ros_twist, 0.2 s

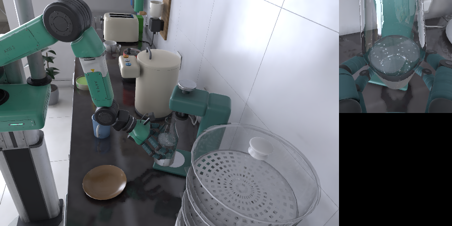R 268 600 984, 21 82 -54, 97 -24 0, 70, tips 18 -44 147, 18 42 146, -18 42 147, -18 -43 146. Camera 901 359 1622, -76 29 -58, 27 96 12

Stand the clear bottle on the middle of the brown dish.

twist: {linear: {x: 0.050, y: -0.180, z: 0.033}, angular: {x: -0.01, y: 0.00, z: 0.20}}
gripper: {position: 0.055}
thumb: {thumb_x: 0.000, thumb_y: 0.000, thumb_z: 0.000}
index: {index_x: 0.000, index_y: 0.000, index_z: 0.000}
middle: {middle_x: 0.000, middle_y: 0.000, middle_z: 0.000}
ring: {ring_x: 0.000, ring_y: 0.000, ring_z: 0.000}
